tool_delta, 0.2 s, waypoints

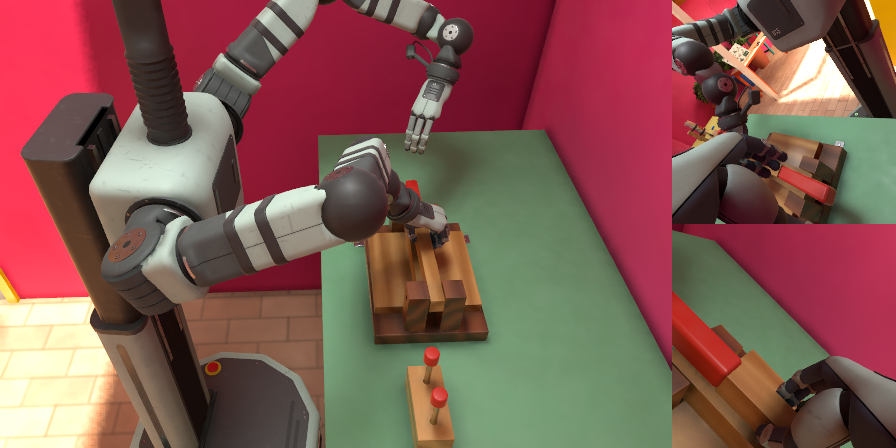R 167 783 773, 1 99 16, 100 -2 8, 20, tips 12 21 105, 17 53 105, 4 53 105, -10 53 102. L 164 675 960, -6 100 3, 43 0 90, 73, tips 12 4 105, 18 -82 106, 3 -82 106, -11 -83 102. Base. Camera 892, 0 70 72, 100 1 0

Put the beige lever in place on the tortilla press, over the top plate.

R499499502500500500501t500499500i500501500m500501500r500501500 L500500500500500500501i500500500m500500500r500500500 B500500500
